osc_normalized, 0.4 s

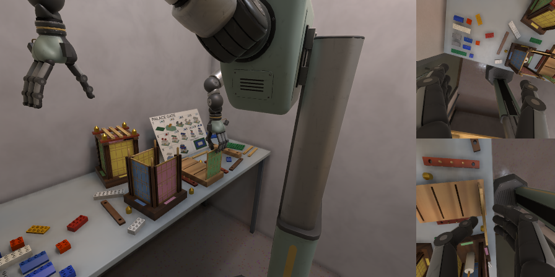R 311 -263 191, -9 2 -100, -97 21 9, 27, tips 0 -23 145, 23 22 146, 0 21 147, -23 22 146. L 503 312 497, 1 0 -100, 0 -100 0, 126, tips 0 76 145, 23 -74 147, 0 -74 147, -23 -74 147. Base. Camera -96 644 604, 42 -84 -34, -89 -46 4

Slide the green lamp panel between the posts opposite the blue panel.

[0.005, 0.001, -0.050, 0.000, 0.000, 0.000, 0.78, 0.000, 0.016, -0.003, 0.000, -0.008, 0.000, 0.000, -0.016, -0.003, 0.000, -0.004, 0.000, 0.002, 0.001, -0.001, 0.000, 0.000, 0.000, -1.00, 0.000, 0.000, 0.000, 0.000, 0.000, 0.000, 0.000, 0.000, 0.000, 0.000, 0.000, 0.000, 0.000, 0.000, 0.000]
